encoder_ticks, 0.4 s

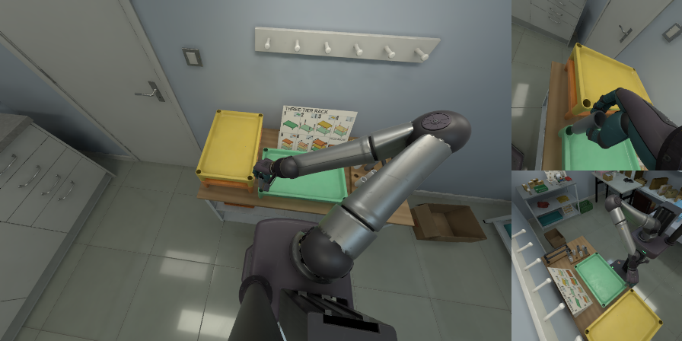R joints 37 62 61 134 -135 25 70, 366 185 240, 0 0 -100, 55 84 0, 25, tips 16 24 124, 24 64 125, 6 65 125, -10 43 56, -21 40 52. Torso joints 870. Base. Camera 7 162 958, 48 7 -88, 14 -99 0
2475,2752,2741,3572,518,2336,2847,25,16,24,124,24,64,125,6,65,125,-10,43,56,-21,40,52,870,0,0,2048

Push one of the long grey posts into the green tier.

2481,2770,2729,3570,508,2325,2840,10,17,42,120,22,55,122,6,56,122,-10,42,56,-20,40,53,870,0,0,2048
